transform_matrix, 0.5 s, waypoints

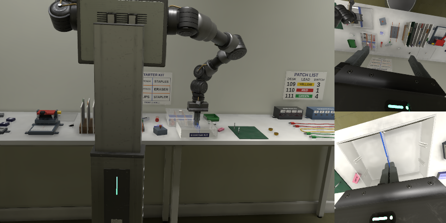R 406 -374 865, 0 0 -100, -12 99 0, 1. L 450 -80 1360, 0 0 -100, 0 100 0, 110. Base. Camera -1426 -158 1431, 96 -2 -27, -1 -100 4
right matrix: -0.993 -0.118 0.004 0.406 -0.118 0.993 -0.003 -0.374 -0.003 -0.004 -1.000 0.865; gripper: 0.001
left matrix: -1.000 0.000 -0.001 0.450 0.000 1.000 0.001 -0.080 0.001 0.001 -1.000 1.360; gripper: 0.110
base: 0.000 0.000 0.000

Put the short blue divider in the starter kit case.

right matrix: -0.993 -0.117 0.004 0.406 -0.117 0.993 -0.003 -0.374 -0.004 -0.004 -1.000 0.851; gripper: 0.000
